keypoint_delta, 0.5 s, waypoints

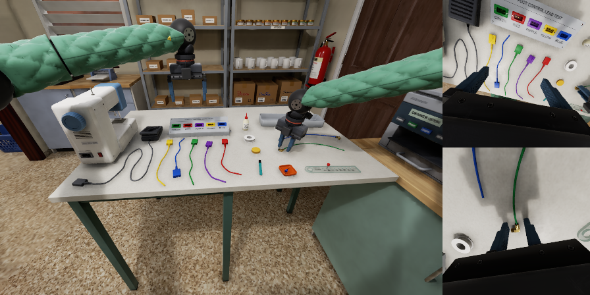R 276 414 644, -6 99 10, 69 11 -72, 32. L -127 212 684, 0 100 0, 99 0 16, 110. Camera 1256, 0 55 84, 100 0 0

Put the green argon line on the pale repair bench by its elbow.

R499416500501499501501499501 L500499500
